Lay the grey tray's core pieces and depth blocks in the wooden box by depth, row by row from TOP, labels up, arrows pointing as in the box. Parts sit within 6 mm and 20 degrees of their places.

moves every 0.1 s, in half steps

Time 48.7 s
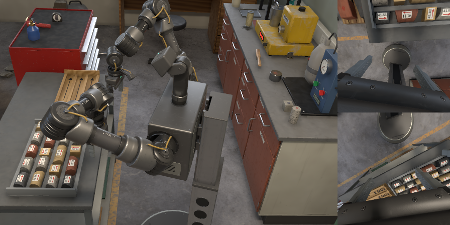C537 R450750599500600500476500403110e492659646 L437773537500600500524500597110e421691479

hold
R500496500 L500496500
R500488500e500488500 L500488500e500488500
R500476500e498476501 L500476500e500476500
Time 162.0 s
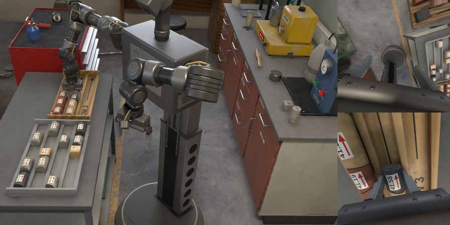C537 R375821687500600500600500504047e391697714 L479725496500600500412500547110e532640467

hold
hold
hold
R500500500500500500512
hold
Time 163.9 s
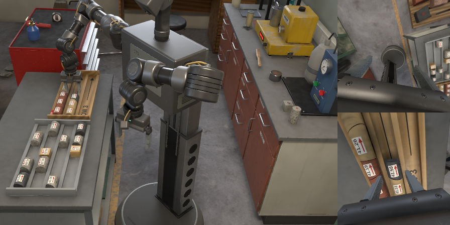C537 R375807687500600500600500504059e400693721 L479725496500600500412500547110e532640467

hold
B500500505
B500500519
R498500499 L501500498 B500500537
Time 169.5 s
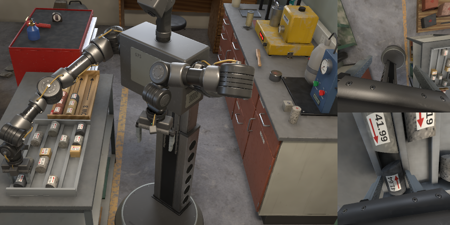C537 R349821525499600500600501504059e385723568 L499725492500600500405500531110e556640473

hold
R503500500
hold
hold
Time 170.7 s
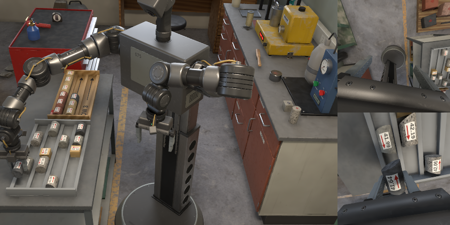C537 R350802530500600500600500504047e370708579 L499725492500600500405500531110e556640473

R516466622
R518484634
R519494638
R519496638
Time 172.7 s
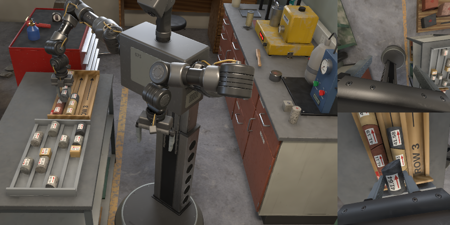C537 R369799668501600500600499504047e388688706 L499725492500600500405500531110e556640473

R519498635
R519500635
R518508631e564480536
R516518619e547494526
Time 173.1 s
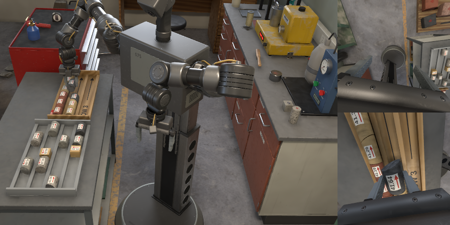C537 R372800695501600500600499504047e403681715 L499725492500600500405500531110e556640473

R511528582e526510515
R508532550e507514505
R503522519
hold
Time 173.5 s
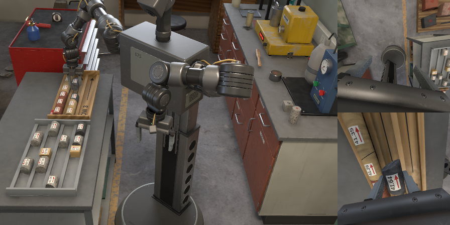C537 R374806705500600500600500504047e405684717 L499725492500600500405500531110e556640473

hold
R502496499
hold
R500506500
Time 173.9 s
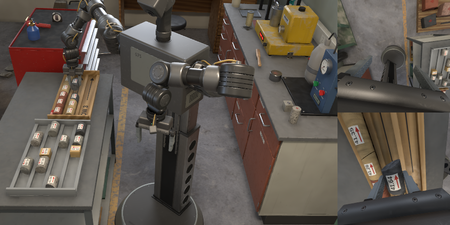C537 R374806705500600500600500504047e405684717 L499725492500600500405500531110e556640473

R502518499
R502532499
R502546499
R500550497
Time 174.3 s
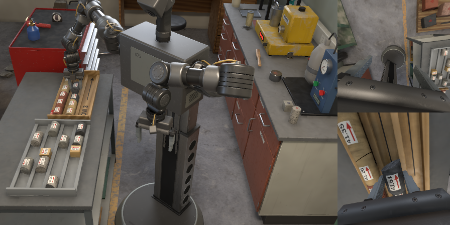C537 R374814705501600500600499504047e402688715 L499725492500600500405500531110e556640473

R499544496
R499534498500498503500e506536501
R499522498e541550521
R503514497500500500500e552552525
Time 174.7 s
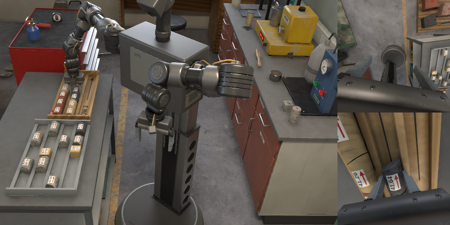C537 R373821704499600500600501505047e403696716 L499725492500600500405500531110e556640473

Re529532513
hold
hold
hold
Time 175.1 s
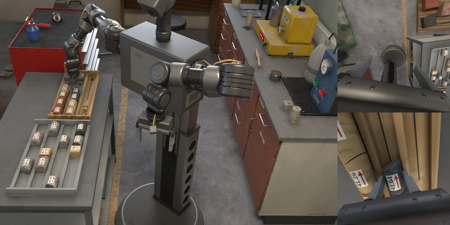C537 R374821704500600500600500504047e407700718 L499725492500600500405500531110e556640473

R500498500500500500500
hold
hold
hold
R500500500500500500512
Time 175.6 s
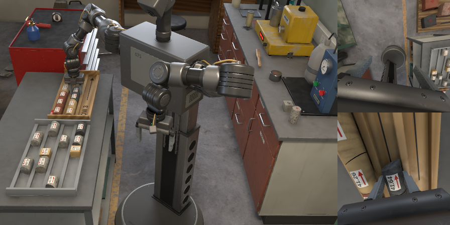C537 R374821704500600500600500504047e407700718 L499725492500600500405500531110e556640473

hold
hold
hold
hold
hold
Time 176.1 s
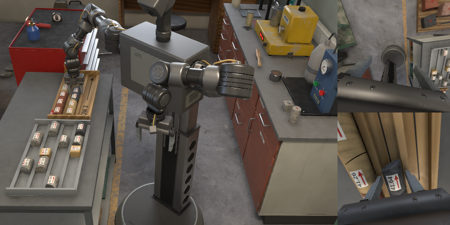C537 R374821704500600500600500504059e407700718 L499725492500600500405500531110e556640473

R502482499
R502462499
R503442500
R503432495
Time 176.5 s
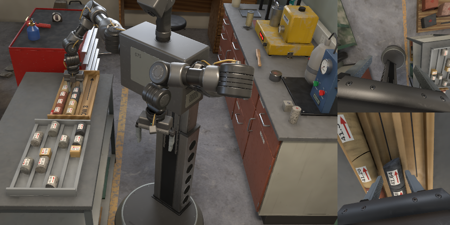C537 R374815704500600500600500504059e409695719 L499725492500600500405500531110e556640473

R510440465
R519458432e503482500
R527478402499500498500e488500495
R533490387e466512487
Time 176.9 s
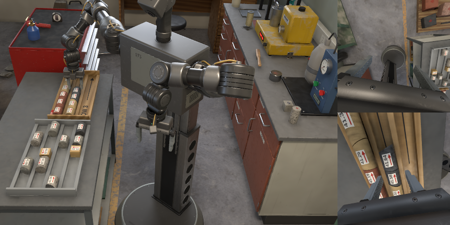C537 R377806695499600500600501504059e410690719 L499725492500600500405500531110e556640473

R534496378e448516475
R534498375e432520466
R534498378e417522447
R532498379e389506423
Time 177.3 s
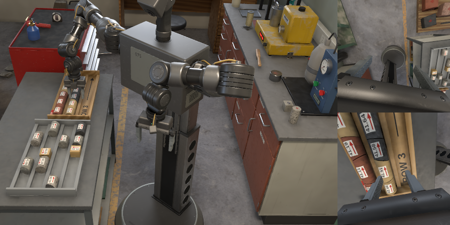C537 R383805670500600500600500504059e396694712 L499725492500600500405500531110e556640473

R535500380e373504395
R537500376e369514375
R537502376
R538502377
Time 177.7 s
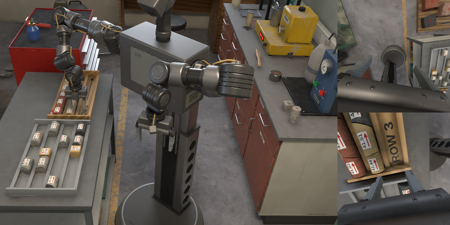C537 R391805642500600500600500504059e371697689 L499725492500600500405500531110e556640473

R533504384500500500500e416552346
R531510396e432544341
R521516422
R515520449
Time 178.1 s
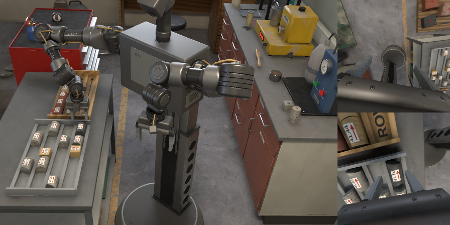C537 R397807621500600500600500504059e358707660 L499725492500600500405500531110e556640473

R508514478
R503506495
hold
hold
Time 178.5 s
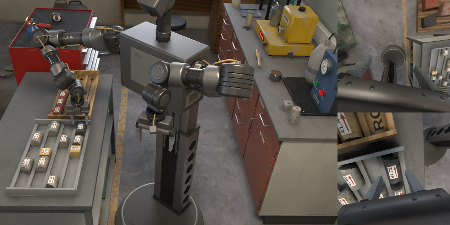C537 R398809618500600500600500504059e357709654 L499725492500600500405500531110e556640473

hold
R497516500
R494532499
R496546501
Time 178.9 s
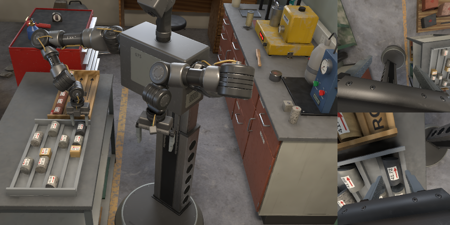C537 R398812618500600500600500504059e357710655 L499725492500600500405500531110e556640473

R498552501500500500500
R500544500
R500530500
R502514499
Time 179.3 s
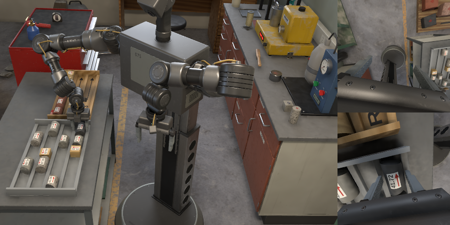C537 R398821618500600500600500504059e358715653 L499725492500600500405500531110e556640473

hold
hold
R498500501500500500470
hold
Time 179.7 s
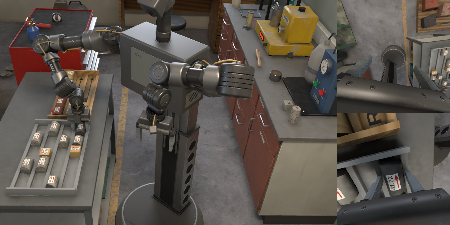C537 R398821618500600500600500504059e358716654 L499725492500600500405500531110e556640473

R500500500
hold
hold
hold
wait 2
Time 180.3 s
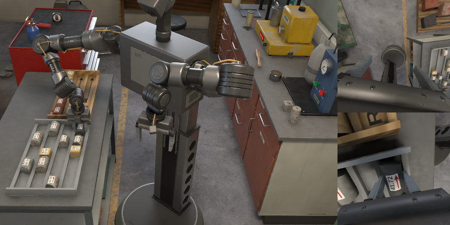C537 R398821619500600500600500504047e358716654 L499725492500600500405500531110e556640473

R502474499
R502444499
R499414498
R498404507e494444515
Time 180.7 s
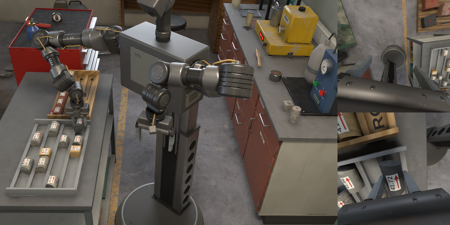C537 R397809618500600500600500504047e357711655 L499725492500600500405500531110e556640473

R491416542e511442569
R481442584e541446633
R474470616
R473486627
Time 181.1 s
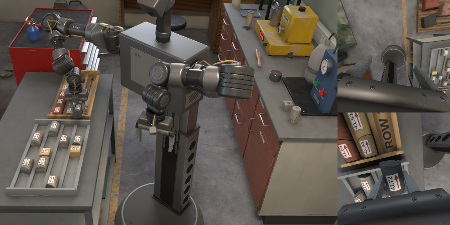C537 R393799635500600500600500505047e365700678 L499725492500600500405500531110e556640473

R471494634
R471496631e633458644
R470498629
R472498625
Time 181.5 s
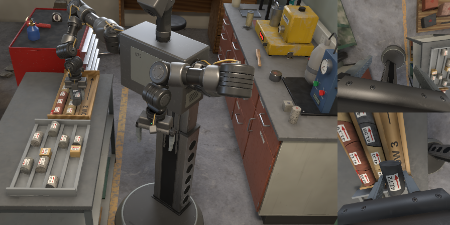C537 R387799662500600500600500504047e390691708 L499725492500600500405500531110e556640473

R470498629
R468498631e594476550
R469498628e582480539
R470498629
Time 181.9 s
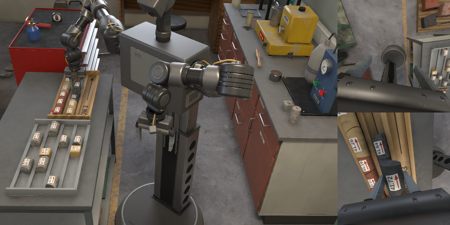C537 R381799689500600500600500504047e410686719 L499725492500600500405500531110e556640473

R470498629501502502500
R470500627
R470508624
R476518611
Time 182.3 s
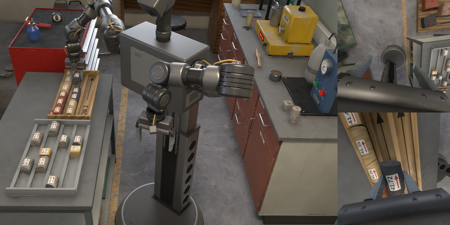C537 R375800715500600500600500504047e416684721 L499725492500600500405500531110e556640473

R483530579e492526499
R490532545e490534498
R494522515e494522499
Re496506498
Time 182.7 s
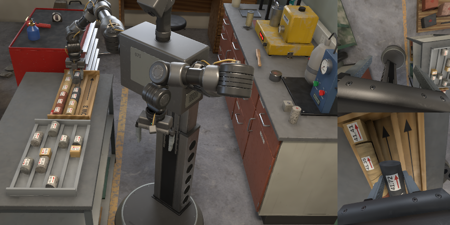C537 R373806723500600500600500504047e414689721 L499725492500600500405500531110e556640473

R502496499
hold
hold
R500508500
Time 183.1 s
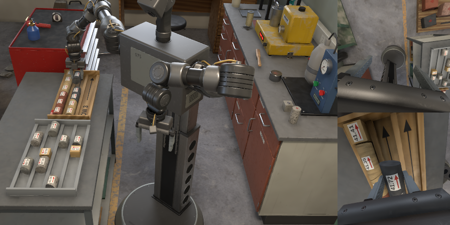C537 R373806723500600500600500504047e414689721 L499725492500600500405500531110e556640473

R500520500499498498500
R499532498
R499536498
R500540497
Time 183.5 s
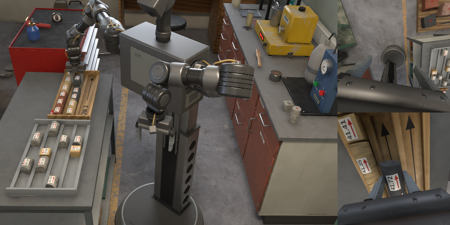C537 R373813723501600500600499504047e411693720 L499725492500600500405500531110e556640473

R502538496
R500532497
R502524499
R502518499
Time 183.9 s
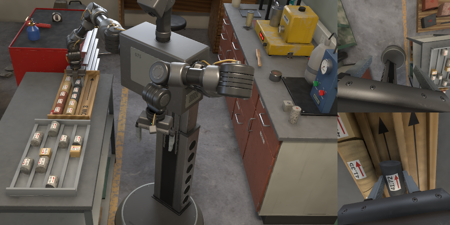C537 R373820723501600500600499504047e409699719 L499725492500600500405500531110e556640473

R502512496
R500504497
hold
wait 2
R501502502500500500512
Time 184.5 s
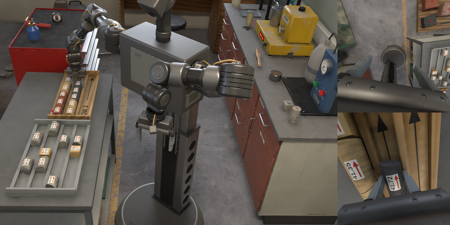C537 R373821722500600500600500505047e409700719 L499725492500600500405500531110e556640473

hold
hold
hold
hold
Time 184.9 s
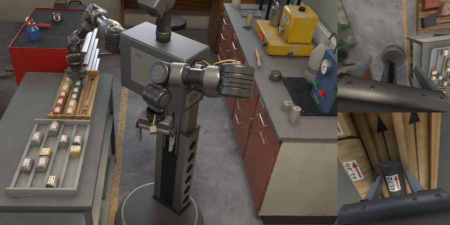C537 R373821723500600500600500505059e409701719 L499725492500600500405500531110e556640473

hold
hold
hold
R499480498
R500458500
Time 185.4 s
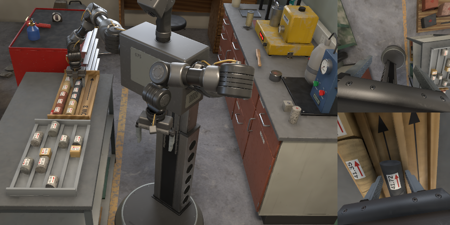C537 R373819723500600500600500504059e409700719 L499725492500600500405500531110e556640473

R501438502501500502500e520452512
R502432496500498503500e525450511 Le499500498
R504440471498480501500e515450506
R505458441499460498500e499458498
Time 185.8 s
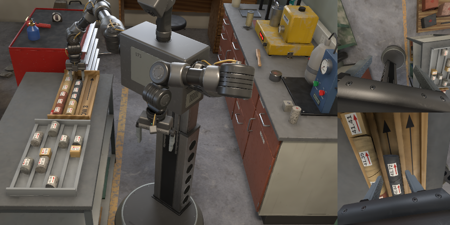C537 R374806719499600500599501513059e413689721 L499725492500600500405500531110e556640473

R504478418500444500500
R503490407500434500500
R504496402500432500500
R507498403499432498500
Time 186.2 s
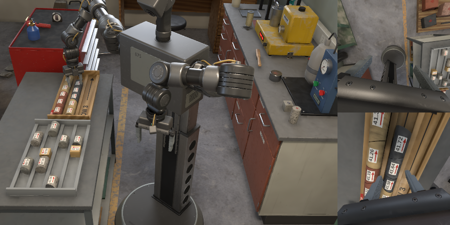C537 R374804703500600500586500550059e408684718 L499725492500600500405500531110e556640473

R509498404499432498500e459504479
R507500405500434500500
R506500404500432500500
R506500404500434500500
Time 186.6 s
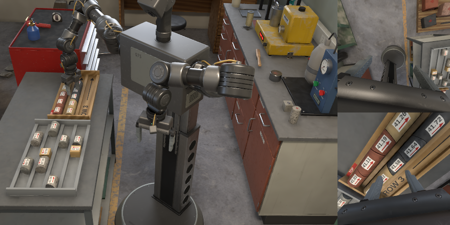C537 R376804681500600500548500588059e398685713 L499725492500600500405500531110e556640473

R506500401500432500500
R507500403500432500500
R507500403499432498500
R506498404499432498500
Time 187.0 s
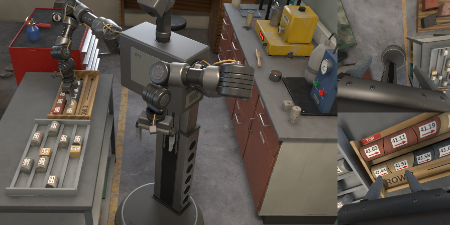C537 R377804661500600500502500600059e386689704 L499725492500600500405500531110e556640473

R506498404500434500500
R507500403498432501500
R506500404500434500500
R507500405500434500500
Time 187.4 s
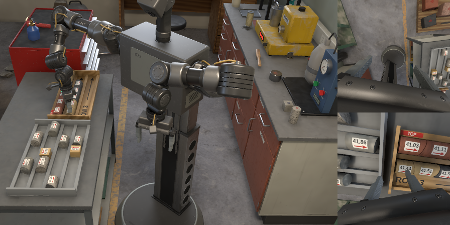C537 R378804641500600500455500590059e373695691 L499725492500600500405500531110e556640473

R507500403500432500500
R506500404500432500500e445528406
R506500404500432500500
R504500402500432500500
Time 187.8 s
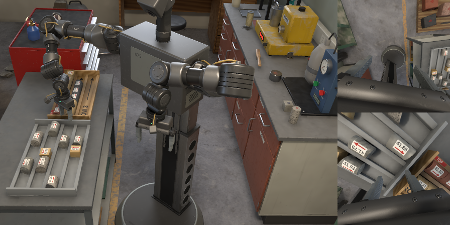C537 R380804622500600500419500558059e362701673 L499725492500600500405500531110e556640473

R507502403500432500500
R506502404500434500500
R507504408500436500500
R506510414500440500500e482514403
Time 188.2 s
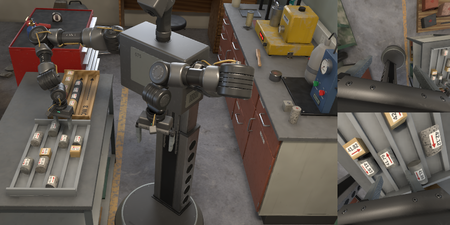C537 R381805602500600500401500516059e356706652 L499725492500600500405500531110e556640473

R505516434500454500500e490514422
R503520456500470500500e496514449
R502514480500484500500e498508476
hold
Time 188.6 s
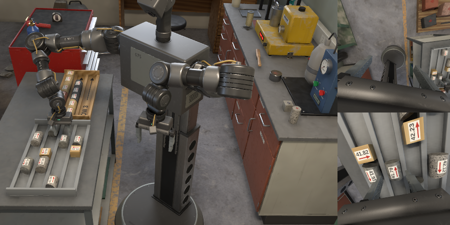C537 R381808594500600501400500496059e354708640 L499725492500600500405500531110e556640473

hold
hold
hold
R500516500
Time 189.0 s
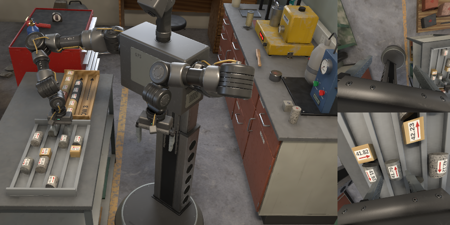C537 R381808594500600500400500496059e354708640 L499725492500600500405500531110e556641473

R500534500498500501500
R501550502
R500554500
R498546501
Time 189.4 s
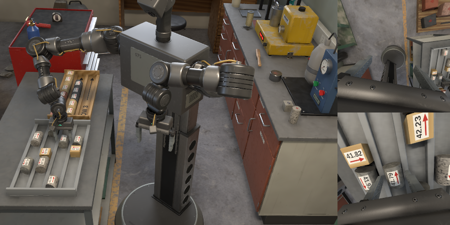C537 R381818594500600500400500496059e355714638 L499725492500600500405500531110e556641473

R500530500
R500514500
hold
hold
R503500500500500500470
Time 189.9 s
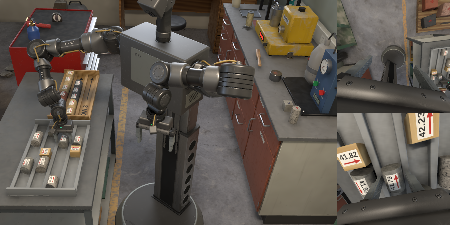C537 R381821595500600500400500496059e356716638 L499725492500600500405500531110e556641473

hold
R500500500
hold
hold
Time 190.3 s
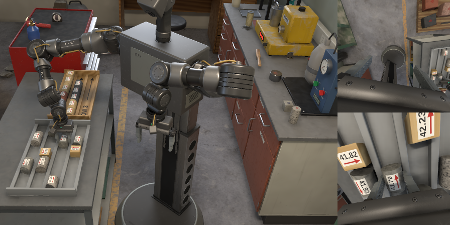C537 R381821595500600500400500496047e356716638 L499725492500600500405500531110e556641473

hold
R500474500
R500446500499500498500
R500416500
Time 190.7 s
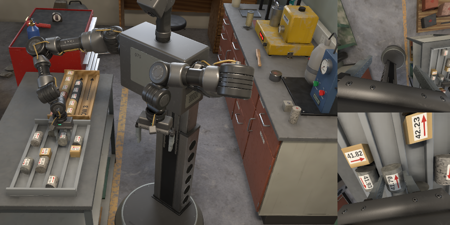C537 R381815595500600499400500496047e355713639 L499725492500600500405500531110e556641473

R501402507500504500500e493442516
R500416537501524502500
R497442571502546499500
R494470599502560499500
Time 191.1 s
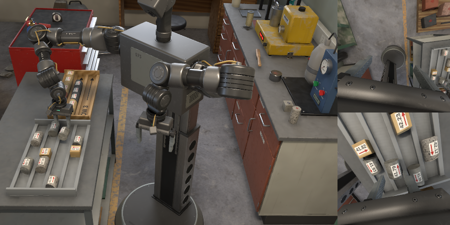C537 R381799604500600499401500517044e355703650 L499725492500600500405500531110e556640473

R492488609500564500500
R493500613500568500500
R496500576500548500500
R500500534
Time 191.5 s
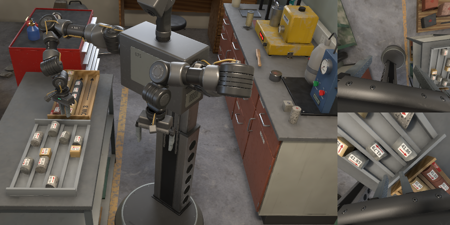C537 R380799623500600499415500553029e362700673 L499725493500600500405500531110e556640473

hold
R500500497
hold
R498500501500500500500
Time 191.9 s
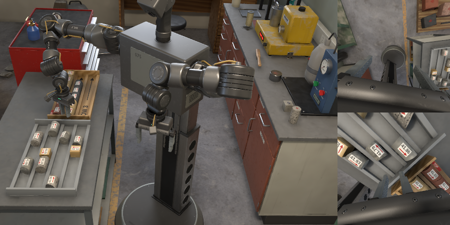C537 R380799622500600500415500553029e362700673 L499725492500600500405500531110e556640473

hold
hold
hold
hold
